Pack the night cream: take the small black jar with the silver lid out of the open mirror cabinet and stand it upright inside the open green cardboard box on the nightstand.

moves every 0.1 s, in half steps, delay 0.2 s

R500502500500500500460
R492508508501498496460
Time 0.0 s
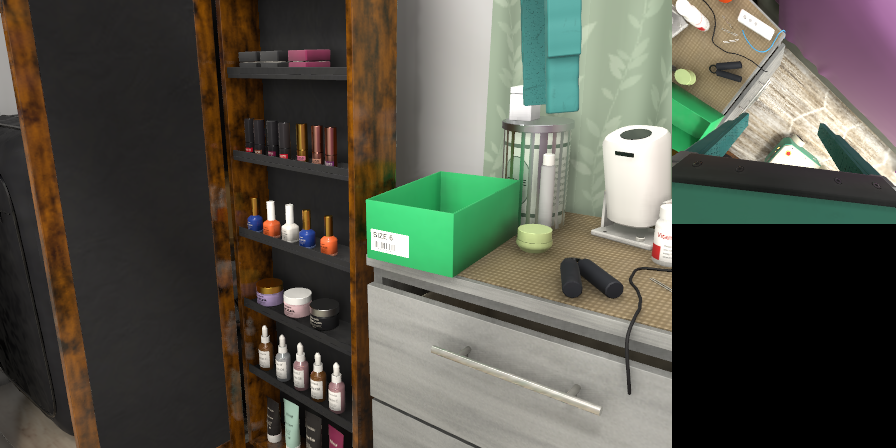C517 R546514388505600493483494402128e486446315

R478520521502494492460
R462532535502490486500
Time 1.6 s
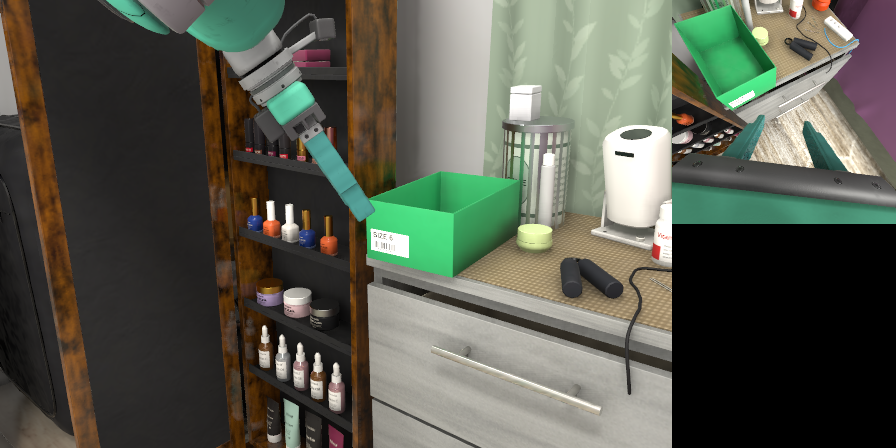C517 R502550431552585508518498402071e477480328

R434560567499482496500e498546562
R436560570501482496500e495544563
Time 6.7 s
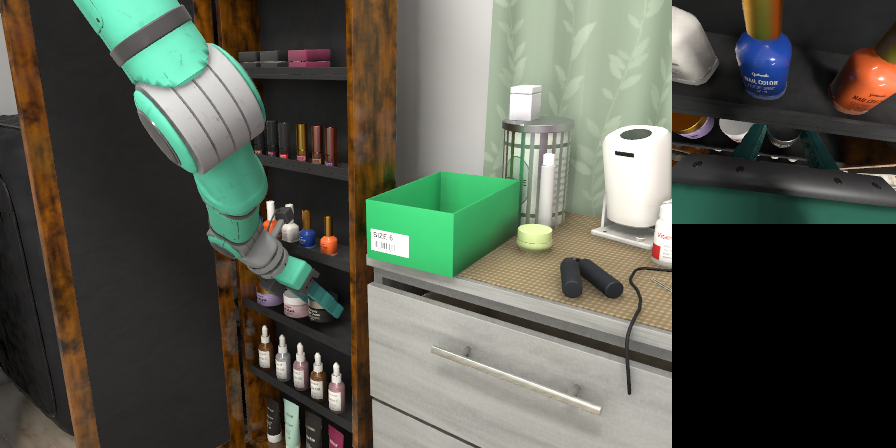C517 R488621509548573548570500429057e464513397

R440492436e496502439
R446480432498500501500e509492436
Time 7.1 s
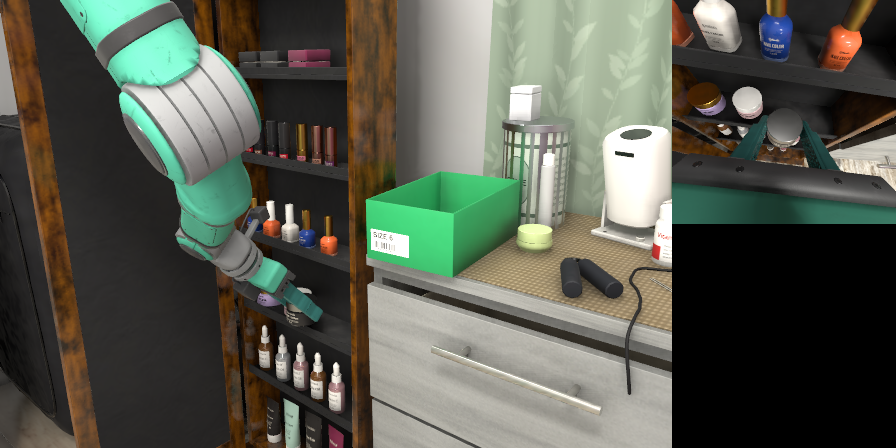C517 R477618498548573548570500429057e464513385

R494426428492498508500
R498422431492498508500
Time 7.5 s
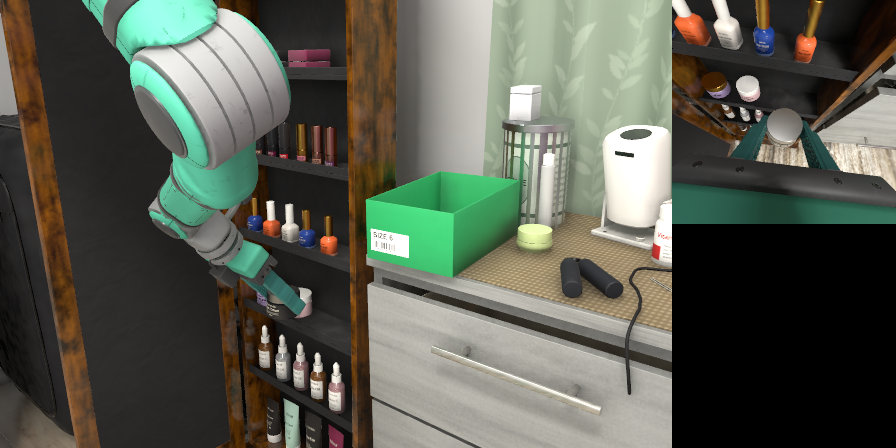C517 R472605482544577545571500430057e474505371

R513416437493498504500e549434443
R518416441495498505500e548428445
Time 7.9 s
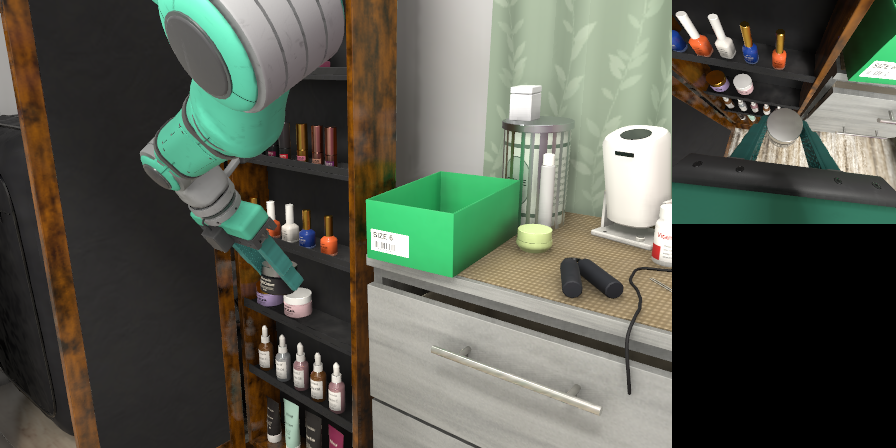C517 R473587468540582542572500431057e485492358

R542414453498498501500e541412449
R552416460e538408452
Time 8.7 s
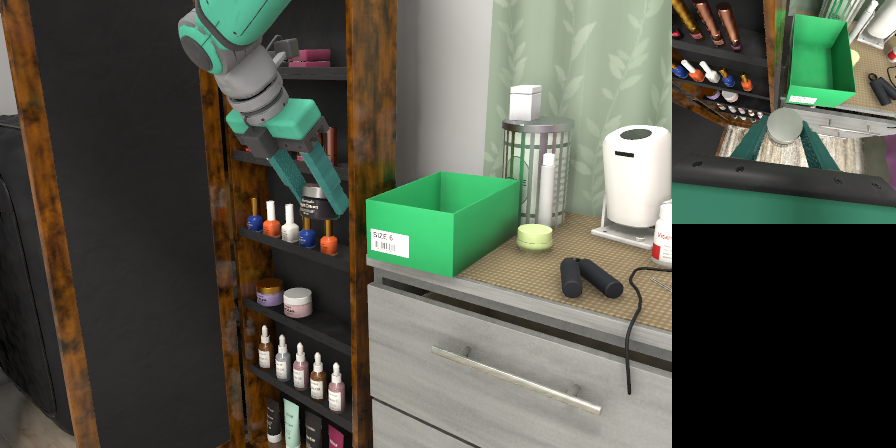C517 R494552452537583542575500434057e500455339

R596474542508498494500e522460518
R596482551508498492500
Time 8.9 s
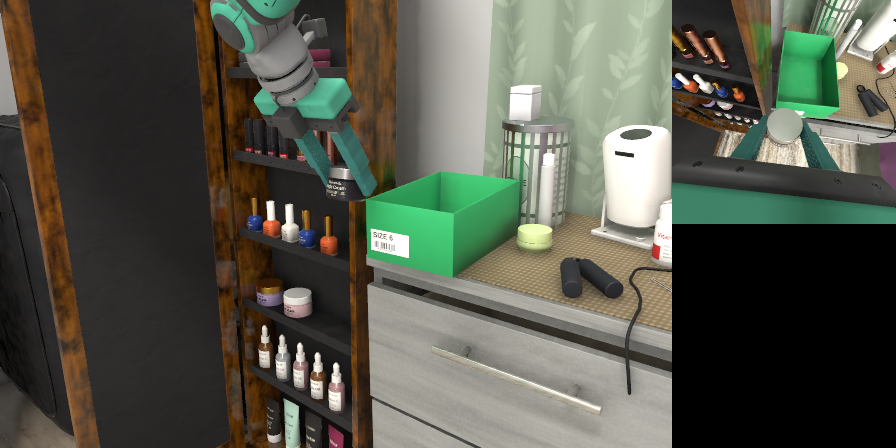C517 R504546454538582543575500434057e503448339

R595490557509498490500
R589498561511498490500
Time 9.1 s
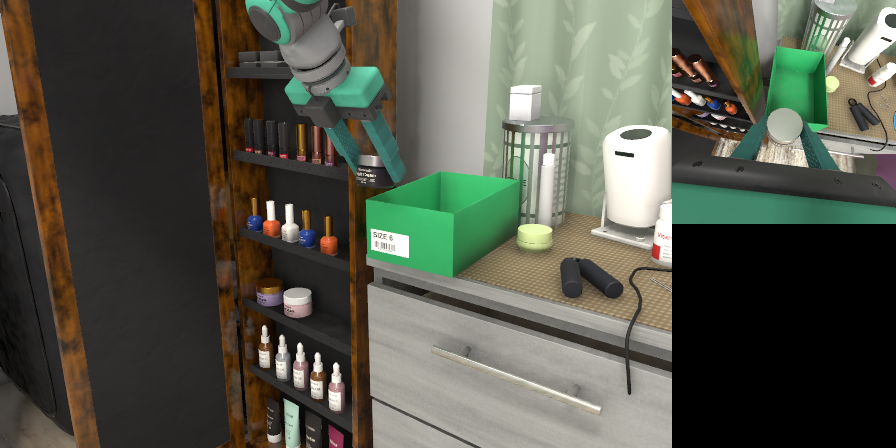C517 R515543458539580546576500435057e505443341

R578504564510498492500
R564506561508498492500e510522540
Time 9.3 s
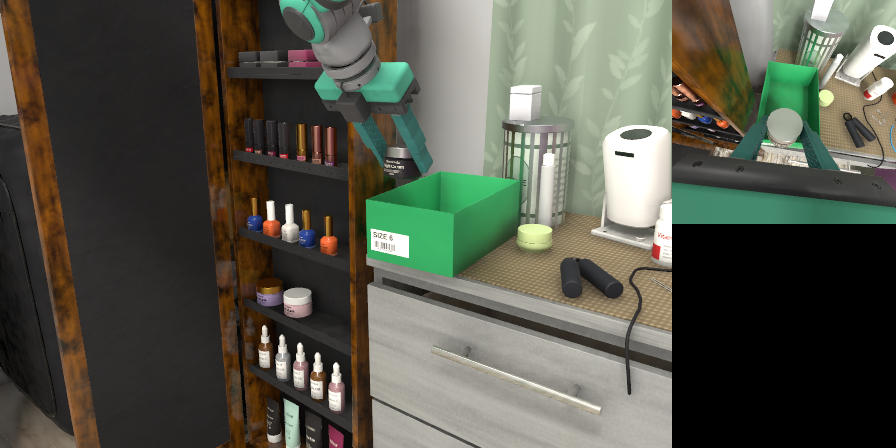C517 R525542464541577548576500435057e508442345

R547508548506498493500e506522531
R530508533505500495500
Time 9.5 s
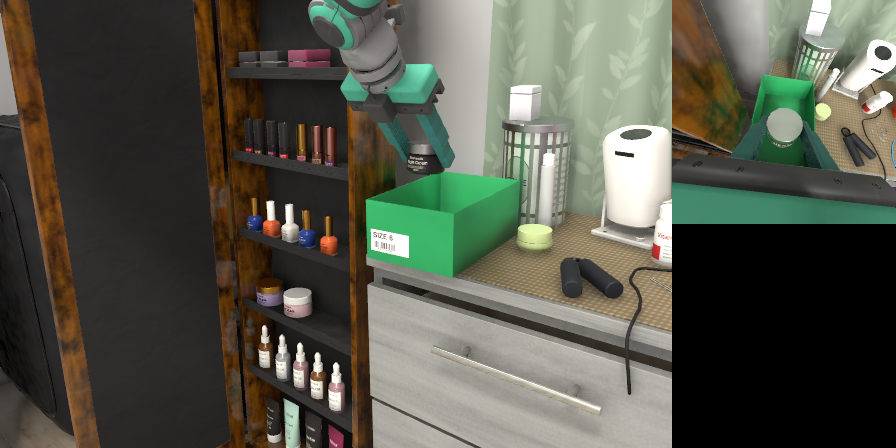C517 R534542471542574552577500436057e509443350

R514506516
hold
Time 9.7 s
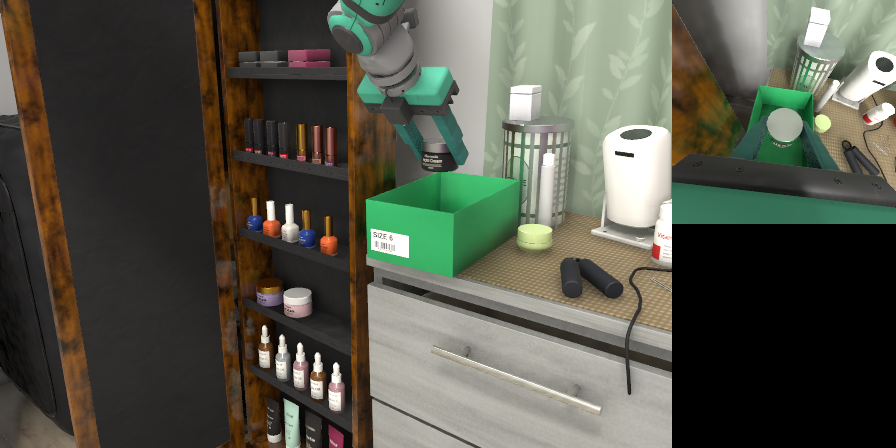C517 R539543477544572553577500437057e510446353

hold
hold
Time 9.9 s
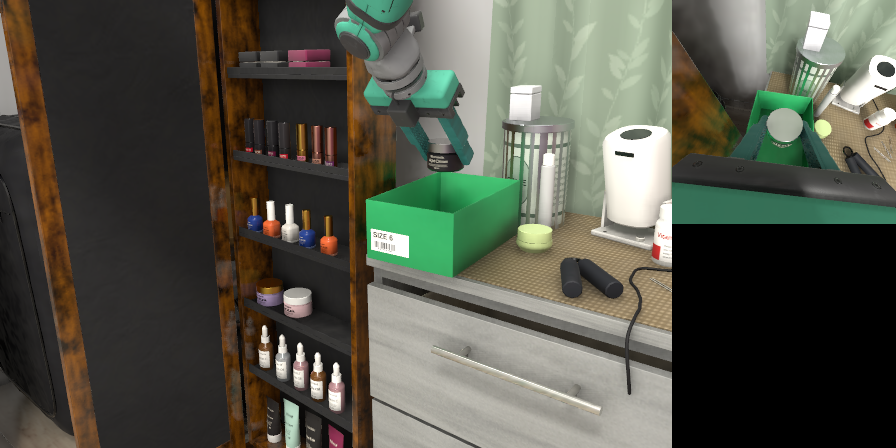C517 R541543479545571554577500437057e510447355

hold
R506522510
R514544518
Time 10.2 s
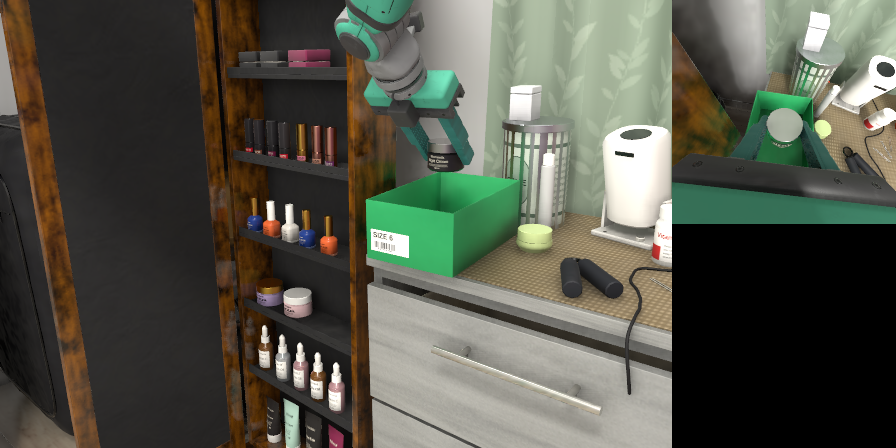C517 R541543479545571554577500436057e510448355

R520562526
R523572531
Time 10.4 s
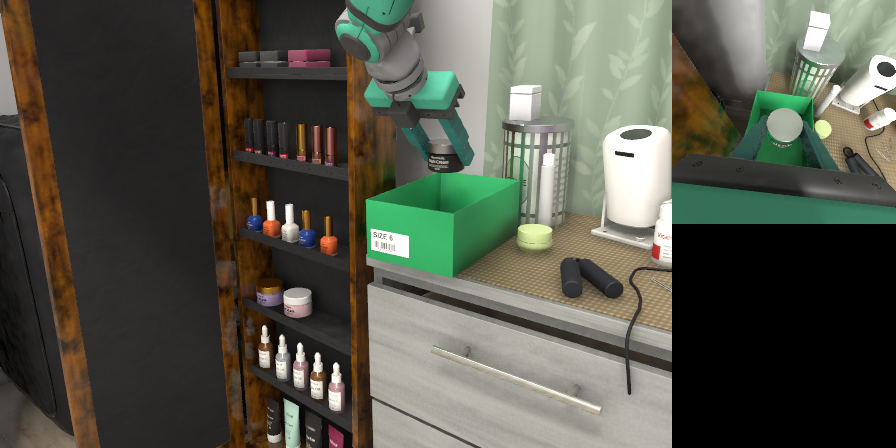C517 R542545479545571554577500436057e510449356

R524580533
R525580531
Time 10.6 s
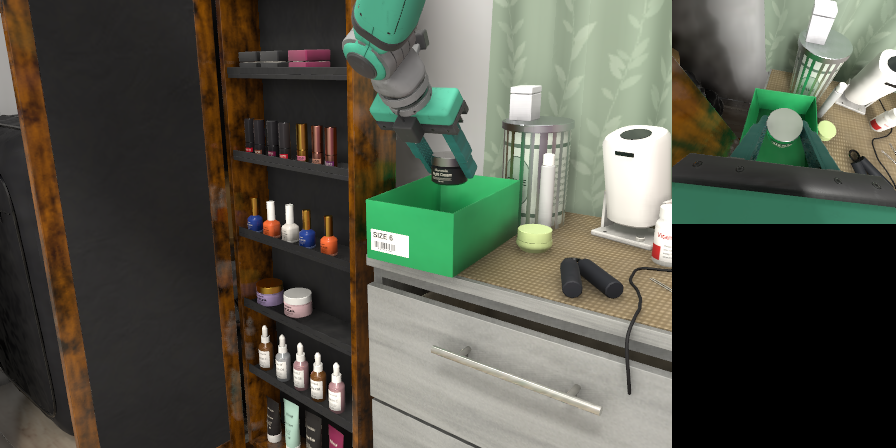C517 R544551482544571554577500437057e510453359

R518572524500498500500
R510562515
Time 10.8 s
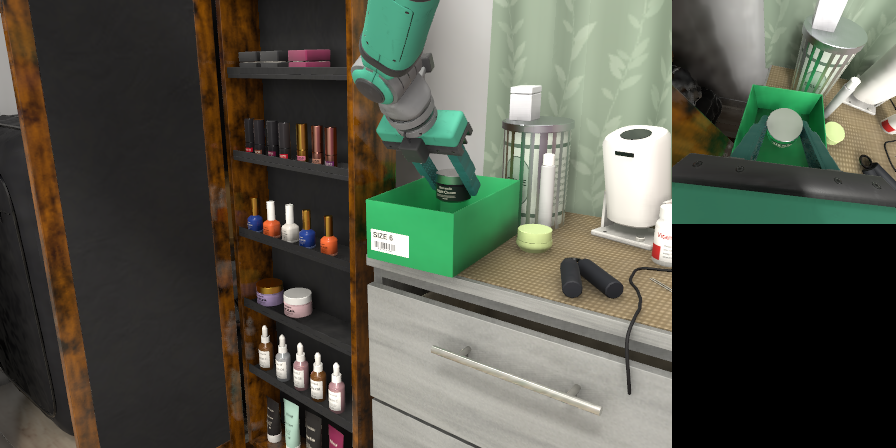C517 R546560486544571554577500437057e509459365

R505550505
R501538502e486528507
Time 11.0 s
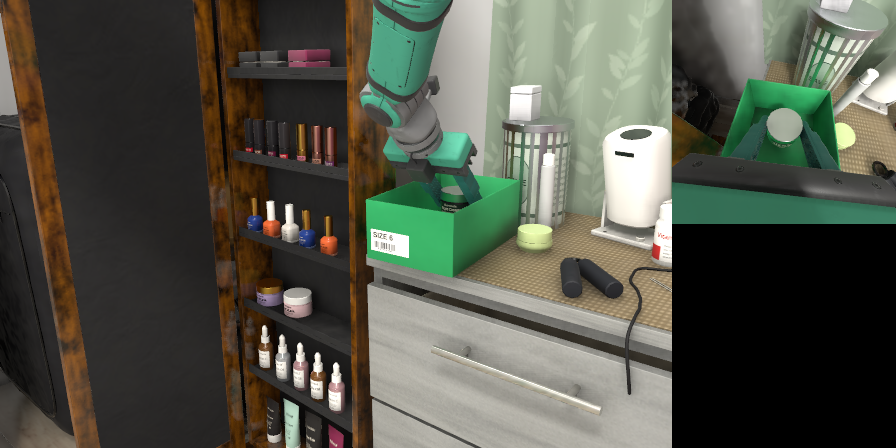C517 R548567489544571555578500437057e508464370

R501520498
hold
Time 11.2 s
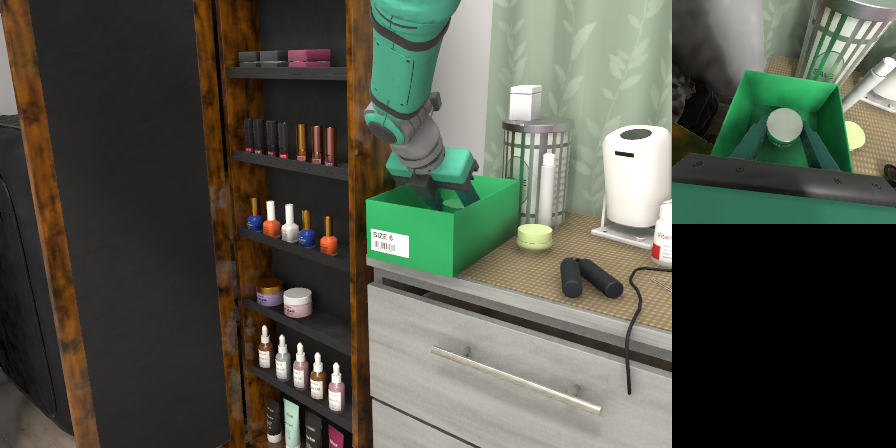C517 R549573490544571555578500437057e506467372

R500504500
hold
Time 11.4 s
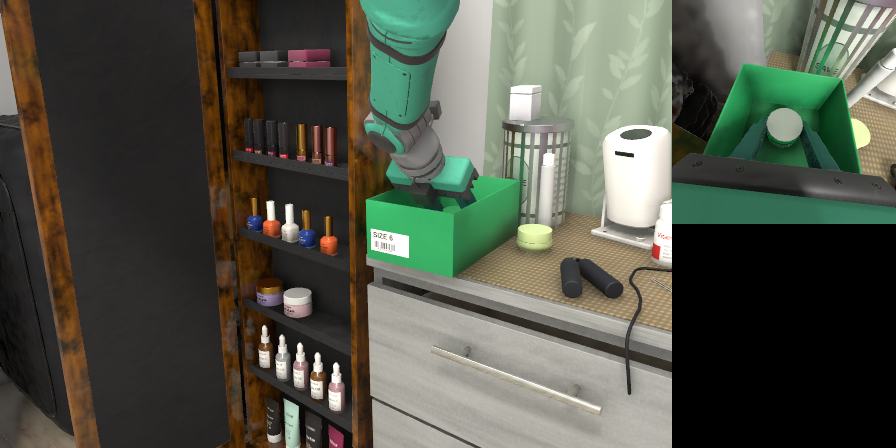C517 R549575490544571555578500437057e505470372

R500504500500500500525
hold
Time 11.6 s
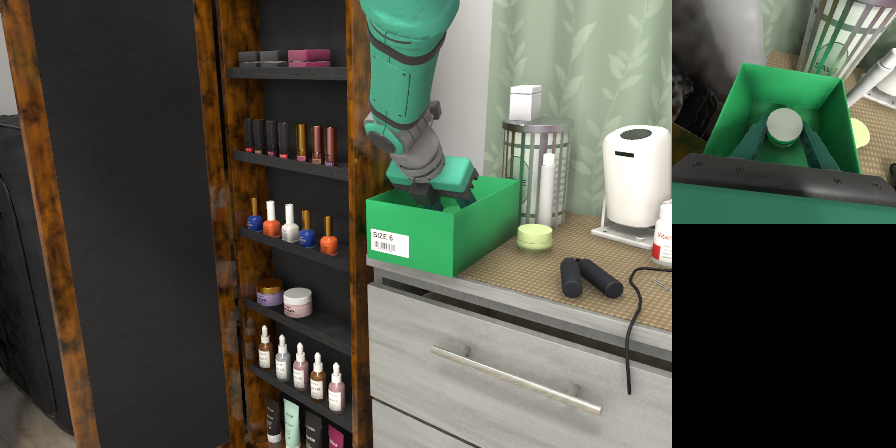C517 R549575489544571555578500437057e505470372

hold
hold
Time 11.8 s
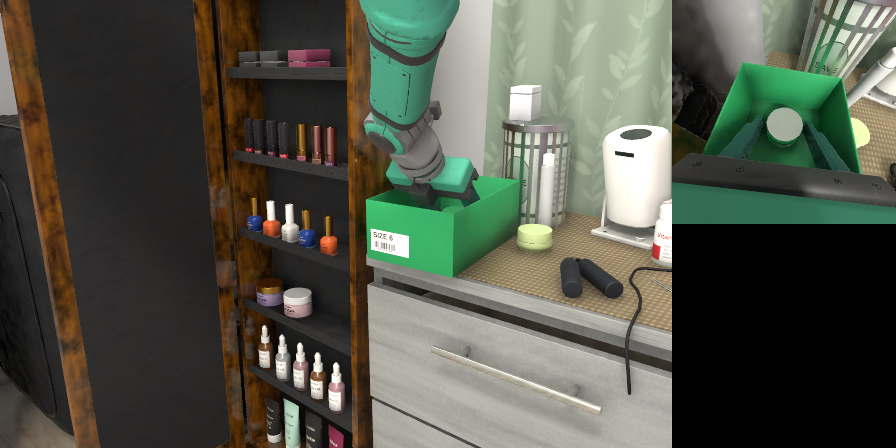C517 R549575489544571555578500437083e505470372

R498500499
R494484492
R488464484
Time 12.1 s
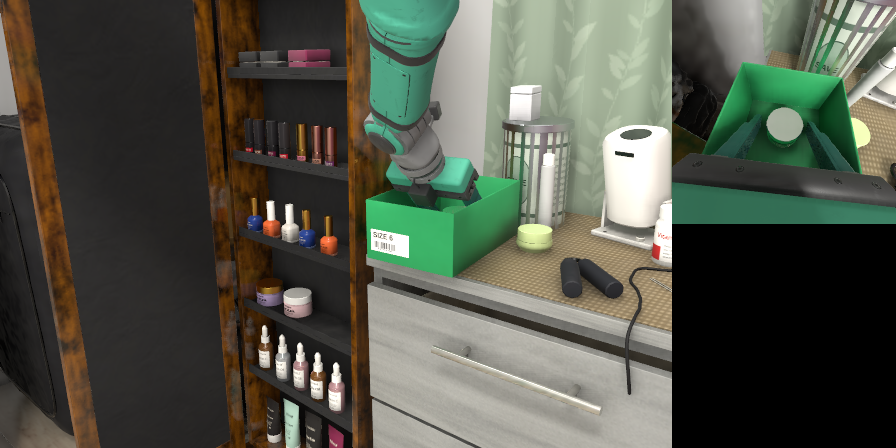C517 R549575489544571555578500437082e505470372

R478444473
R471428467
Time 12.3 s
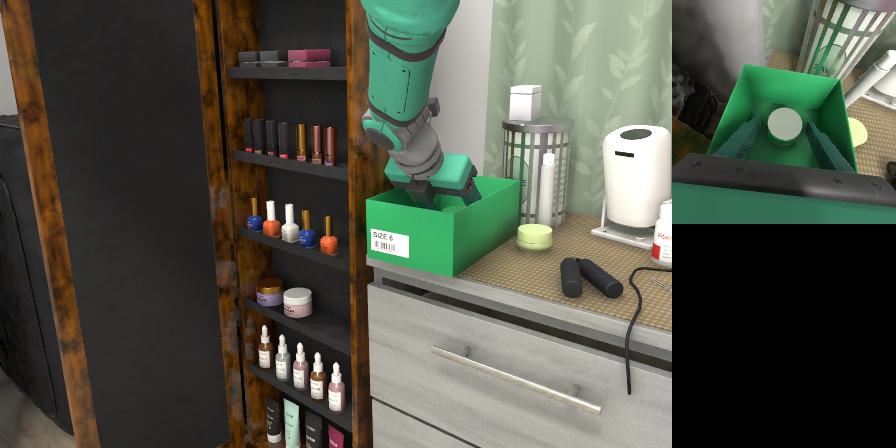C517 R548573488544571555578500437082e505469371

R469416463
R469414463e509434442
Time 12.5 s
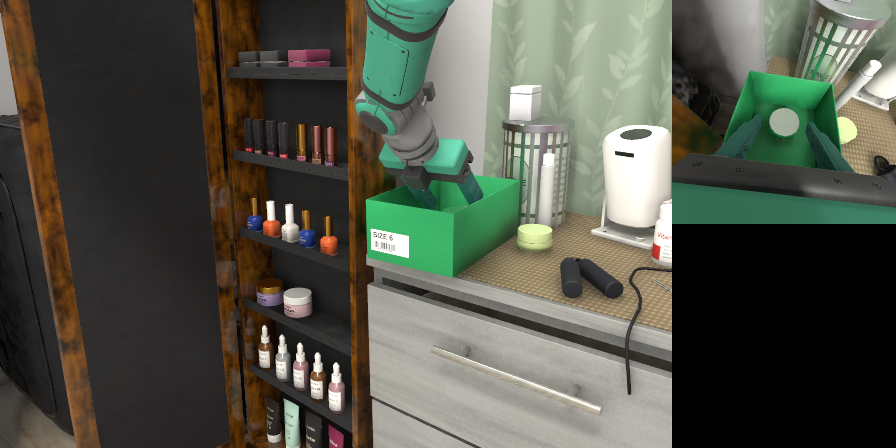C517 R545566485544571555578500437082e507465366

R471418463e506438448
R473428468e506442456
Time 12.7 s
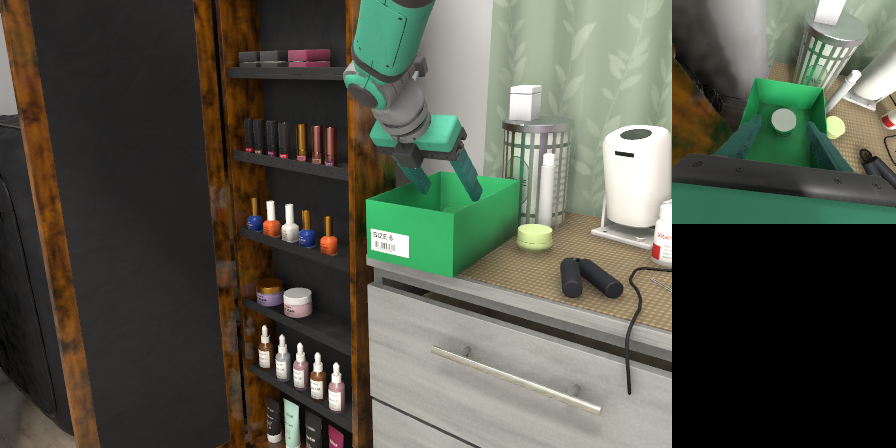C517 R542556481544571555578500437082e508459360

R480446476e504452470
R486464484e503466480
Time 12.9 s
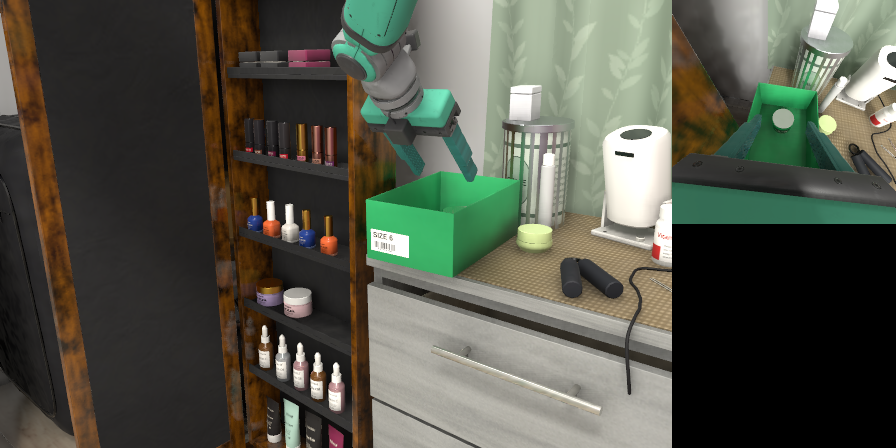C517 R539547477544571555578500437082e508452354

R494484492
R499496498
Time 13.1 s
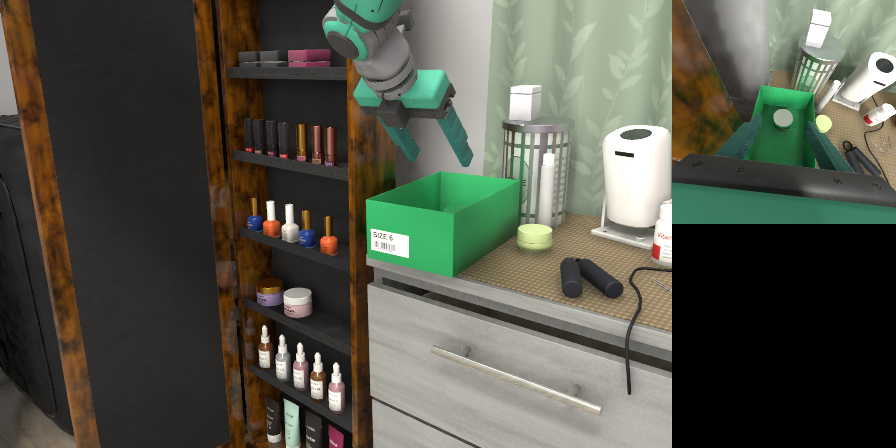C517 R537542475544571555578500437082e509448351

hold
hold
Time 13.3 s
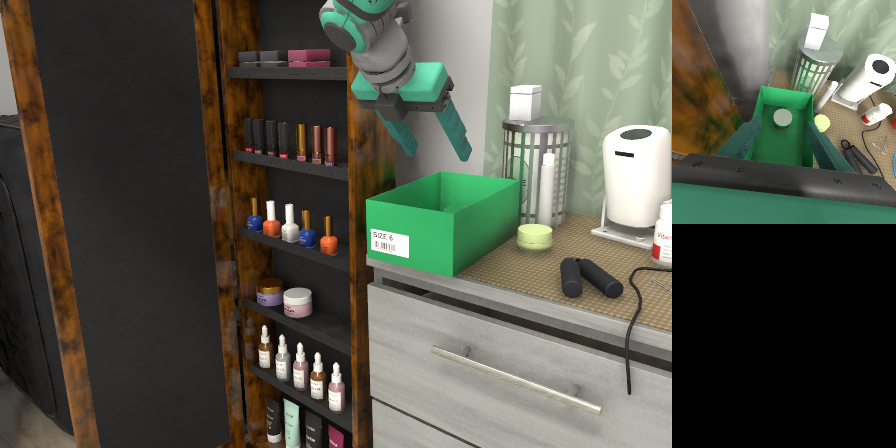C517 R536540474544571555578500437082e509446349

hold
hold
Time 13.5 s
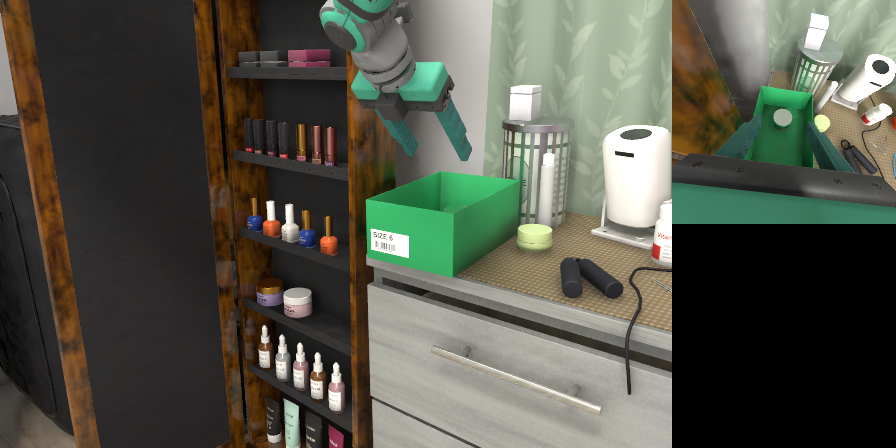C517 R536540474544571555578500437082e509446349

hold
hold
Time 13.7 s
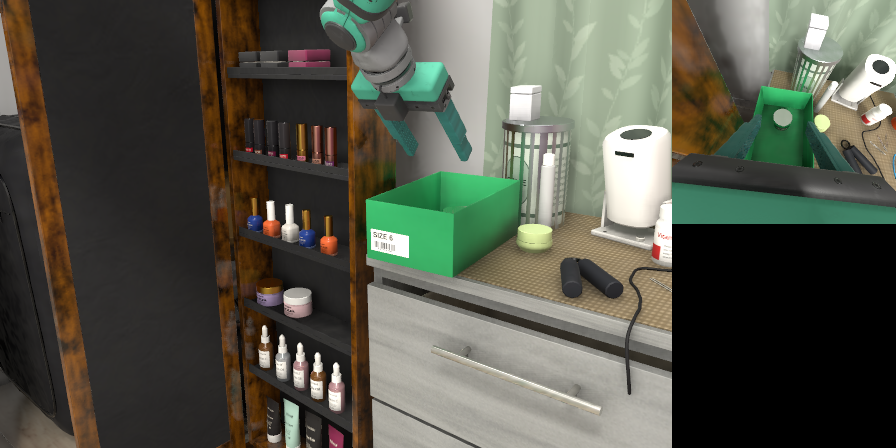C517 R536540474544571555578500437082e509446349

hold
hold
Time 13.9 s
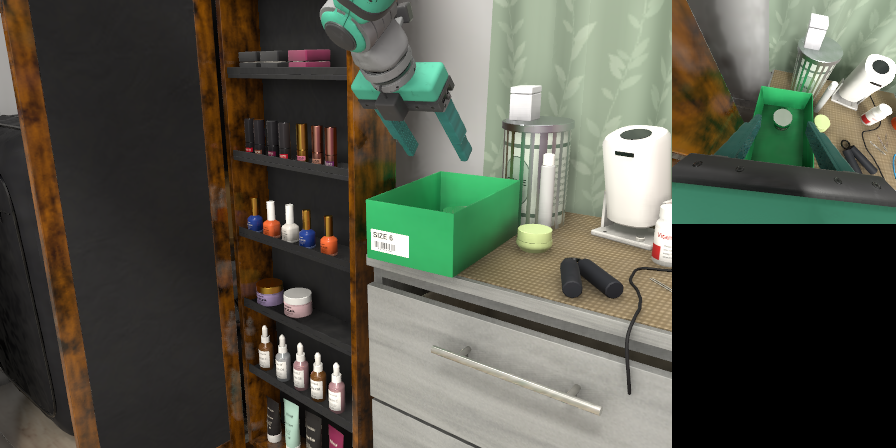C517 R536540474544571555578500437082e509446349

hold
hold
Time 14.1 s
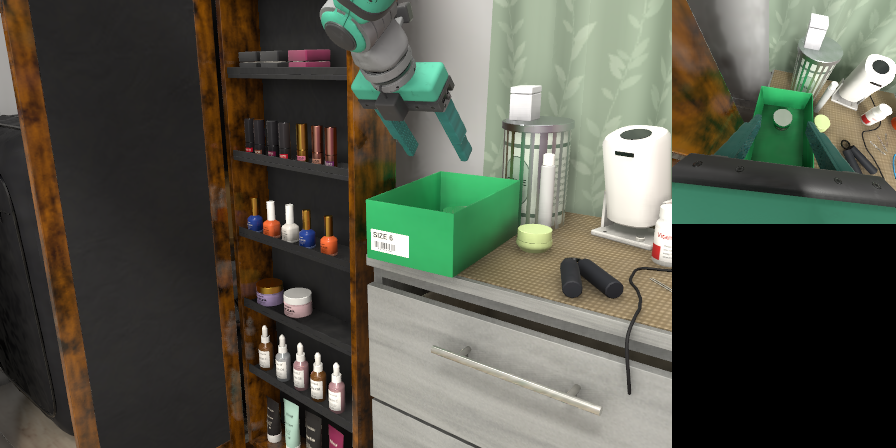C517 R536540474544571555578500437082e509446349

done
